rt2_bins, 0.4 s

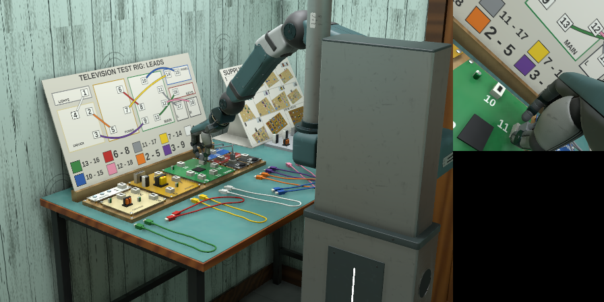R 176 718 51, 7 8 -99, 10 99 9, 9, tips 15 30 125, 15 64 125, 6 43 76. Base. Camera -1289 -546 698, 74 59 -31, 62 -78 0

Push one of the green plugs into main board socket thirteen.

0 114 128 169 117 129 132 230 128 128 128 128 128 128 128 128 127 128 128 128
